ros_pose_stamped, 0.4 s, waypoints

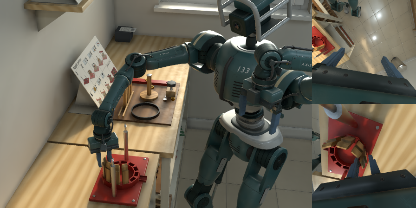R 596 -176 108, 1 1 -100, 97 -25 0, 28. L 334 319 479, 0 0 -100, 0 100 0, 110. Base. Camera 1185 964 1158, -51 -69 -52, -81 59 1
right_pose: {position: {x: 0.5956, y: -0.1764, z: 0.1078}, orientation: {x: -0.790, y: -0.613, z: -0.005, w: 0.001}}
right_gripper: {position: 0.0280}
left_pose: {position: {x: 0.3343, y: 0.3186, z: 0.4793}, orientation: {x: 0.000, y: -1.000, z: 0.000, w: 0.000}}
left_gripper: {position: 0.1100}
base: {forward: 0.0000, left: 0.0000, turn_left: 0.000}

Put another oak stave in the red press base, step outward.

right_pose: {position: {x: 0.5738, y: -0.2025, z: 0.1678}, orientation: {x: -0.790, y: -0.613, z: -0.003, w: 0.002}}
left_pose: {position: {x: 0.3338, y: 0.3187, z: 0.4794}, orientation: {x: 0.000, y: -1.000, z: 0.000, w: 0.000}}
base: {forward: -0.0001, left: 0.0000, turn_left: 0.000}
